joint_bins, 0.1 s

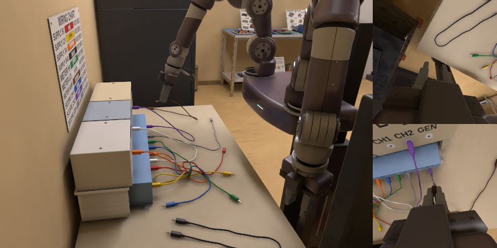R joints 14 10 46 98 26 8 -38, 447 -273 966, 31 -2 -95, -3 -100 1, 11. L joints 61 21 31 106 -1 34 -37, 200 445 957, -10 -18 -98, 41 -90 12, 32. Torso joints 770. Base. Camera 551 933 1415, -15 -89 -43, -99 16 1

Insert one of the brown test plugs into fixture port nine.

117 137 116 136 119 122 146 0 128 128 128 128 128 128 128 86 128 128 128 128
